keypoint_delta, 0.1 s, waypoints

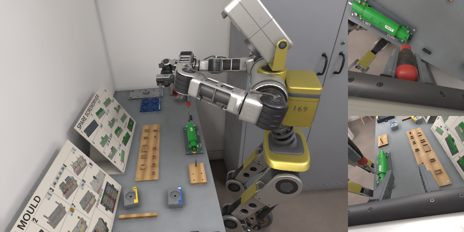R -83 566 1165, -5 47 -88, -100 0 5, 50. L 35 553 1072, 0 100 0, -34 0 94, 29. Base. Camera 758, -4 52 85, 100 7 0

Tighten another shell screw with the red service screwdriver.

R500500500 L509500499477501467524501531 B500500500
